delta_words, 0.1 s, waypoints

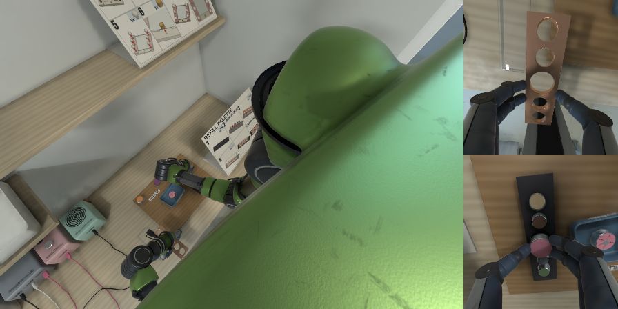R -241 914 350, -1 100 -1, -57 -2 -82, 27, tips 0 -23 145, 12 21 146, -12 21 147. L -258 884 23, 0 100 -1, 57 1 82, 42, tips 0 30 145, 12 -29 146, -12 -29 146. Base. Camera 969, 0 88 47, 100 0 0

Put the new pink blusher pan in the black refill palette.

R right 1 down 10 near 2 tipaway 4 tipleft 5 close 14t500508498i500494499m500493498 L right 0 close 14t500468489i500527490m500528489 B500500500
